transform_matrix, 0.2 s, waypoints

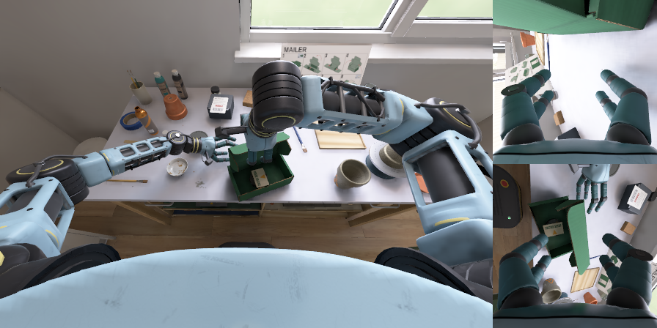R 391 -12 1043, 38 11 -92, 90 19 39, 76, tips 19 -46 131, 19 47 131, -19 48 131, -19 -47 131. L 529 78 815, 25 -82 -52, -23 47 -85, 70, tips 19 44 132, 19 -42 132, -19 -42 132, -19 42 132. Base. Head 1 60. Camera 121 3 1393, 50 0 -86, 1 -100 0
right matrix: -0.212 0.902 0.376 0.391 0.977 0.186 0.106 -0.012 0.026 0.390 -0.920 1.043; gripper: 0.076; thumb: 0.019 -0.046 0.131; index: 0.019 0.047 0.131; middle: -0.019 0.048 0.131; ring: -0.019 -0.047 0.131
left matrix: -0.941 -0.229 0.249 0.529 -0.331 0.471 -0.818 0.078 0.070 -0.852 -0.519 0.815; gripper: 0.070; thumb: 0.019 0.044 0.132; index: 0.019 -0.042 0.132; middle: -0.019 -0.042 0.132; ring: -0.019 0.042 0.132
base: 0.000 0.000 0.000
head: 0.012 1.040

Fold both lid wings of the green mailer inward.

right matrix: -0.283 0.915 0.288 0.400 0.951 0.230 0.205 -0.046 0.121 0.332 -0.936 1.052; gripper: 0.058; thumb: 0.019 -0.038 0.131; index: 0.019 0.039 0.131; middle: -0.019 0.036 0.131; ring: -0.019 -0.038 0.131
left matrix: -0.878 -0.371 0.304 0.514 -0.444 0.389 -0.807 0.104 0.181 -0.843 -0.506 0.832; gripper: 0.112; thumb: 0.019 0.081 0.122; index: 0.019 -0.083 0.121; middle: -0.019 -0.083 0.121; ring: -0.019 0.083 0.121
